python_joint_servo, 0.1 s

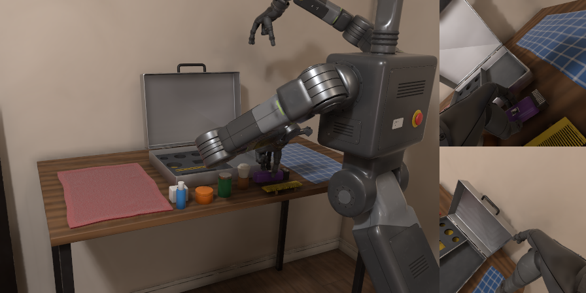R joints 115 27 -80 69 -102 90 -139, 586 -152 488, 0 0 -100, 100 0 0, 96, tips 15 -12 123, 23 106 124, 6 106 125, -10 40 66, -22 39 60. L joints 52 24 -86 118 17 -85 74, 361 -9 46, 0 0 -100, -96 29 0, 31, tips 15 -24 125, 24 -69 126, 6 -69 125, -10 -40 59, -21 -40 54. Torso joints 356. Base. Camera -552 1003 560, 73 -61 -30, -63 -77 4
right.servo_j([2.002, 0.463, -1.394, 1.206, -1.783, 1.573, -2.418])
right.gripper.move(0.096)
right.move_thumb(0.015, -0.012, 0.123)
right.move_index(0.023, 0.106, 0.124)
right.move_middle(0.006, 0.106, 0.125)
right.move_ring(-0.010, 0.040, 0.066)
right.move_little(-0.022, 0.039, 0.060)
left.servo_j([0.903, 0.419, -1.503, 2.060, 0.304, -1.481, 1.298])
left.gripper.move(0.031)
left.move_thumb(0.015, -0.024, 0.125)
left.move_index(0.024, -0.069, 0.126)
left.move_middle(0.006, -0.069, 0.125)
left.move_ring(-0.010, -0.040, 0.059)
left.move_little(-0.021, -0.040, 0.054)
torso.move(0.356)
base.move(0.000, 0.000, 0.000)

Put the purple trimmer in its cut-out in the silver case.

right.servo_j([2.001, 0.464, -1.394, 1.208, -1.783, 1.572, -2.417])
right.move_middle(0.005, 0.106, 0.125)
right.move_little(-0.021, 0.039, 0.060)
left.servo_j([0.968, 0.421, -1.447, 2.117, 0.396, -1.551, 1.277])
left.gripper.move(0.016)
left.move_thumb(0.017, -0.046, 0.118)
left.move_index(0.023, -0.057, 0.123)
left.move_middle(0.005, -0.059, 0.122)
left.move_ring(-0.010, -0.041, 0.057)
left.move_little(-0.021, -0.041, 0.052)
